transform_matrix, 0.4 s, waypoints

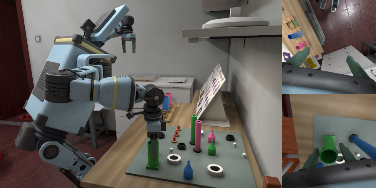R 83 -616 82, 0 0 -100, 59 81 0, 61. L 484 120 403, 0 0 -100, 0 100 0, 110. Base. Camera -384 -1179 476, 58 78 -24, 80 -60 -3
right matrix: -0.810 0.586 -0.004 0.083 0.586 0.810 -0.003 -0.616 0.001 -0.005 -1.000 0.082; gripper: 0.061
left matrix: -1.000 -0.002 -0.001 0.484 -0.002 1.000 -0.001 0.120 0.001 -0.001 -1.000 0.403; gripper: 0.110
base: 0.000 0.000 0.000

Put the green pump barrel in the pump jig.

right matrix: -0.811 0.585 0.001 0.082 0.585 0.811 0.000 -0.617 -0.001 0.000 -1.000 0.082; gripper: 0.014
left matrix: -1.000 -0.003 -0.001 0.484 -0.003 1.000 -0.001 0.120 0.001 -0.001 -1.000 0.403
